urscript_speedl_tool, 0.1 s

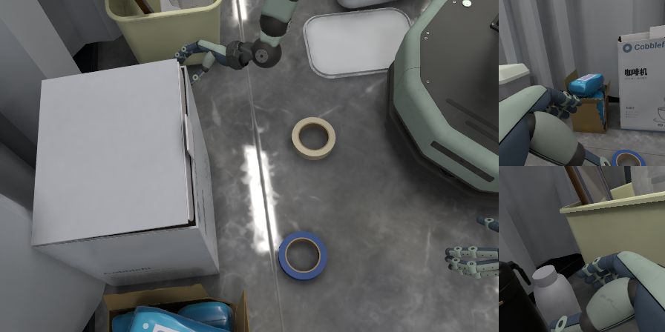R -166 916 626, -77 42 -47, -52 -1 85, 61, tips 13 4 106, 18 77 106, 3 80 105, -10 81 102. L 346 740 177, -62 66 43, 72 26 64, 81, tips 13 10 103, 18 -89 104, 3 -89 105, -11 -90 102. Camera 1086, -1 92 38, 100 1 0

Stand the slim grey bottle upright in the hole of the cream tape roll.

speedl(in_tool([-0.006, -0.005, 0.156, 0.00, 0.00, 0.00]), a=5) # right
rq_move(60) # right
set_thumb([0.000, 0.019, -0.001]) # right
set_index([0.000, -0.013, -0.002]) # right
set_middle([0.000, -0.035, 0.000]) # right
set_ring([0.000, -0.024, 0.000]) # right
speedl(in_tool([0.000, 0.000, 0.000, 0.00, 0.00, 0.00]), a=5) # left
rq_move(0) # left
set_thumb([0.000, 0.000, 0.000]) # left
set_index([0.000, 0.000, 0.000]) # left
set_middle([0.000, 0.000, 0.000]) # left
set_ring([0.000, 0.000, 0.000]) # left
